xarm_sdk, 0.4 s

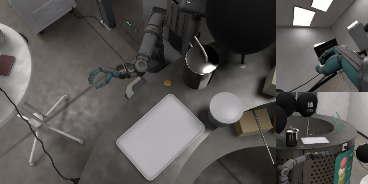R 480 111 1281, 98 22 -3, 21 -89 41, 17, tips 13 27 102, 18 54 104, 3 58 104. Camera 578 606 2329, -19 -31 -93, -76 64 -6
arm.set_servo_cartesian([480.2, 111.1, 1281.2, 94.6, -65.6, 98.5])
arm.set_gripper_position(177)
arm.move_thumb(13.5, 26.7, 102.4)
arm.move_index(17.7, 54.1, 103.7)
arm.move_middle(3.5, 58.1, 103.8)

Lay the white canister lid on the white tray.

arm.set_servo_cartesian([474.0, 170.7, 1328.8, 92.3, -52.3, 116.0])
arm.set_gripper_position(324)
arm.move_thumb(13.0, 17.1, 104.2)
arm.move_index(17.7, 61.0, 105.3)
arm.move_middle(3.5, 60.8, 105.0)
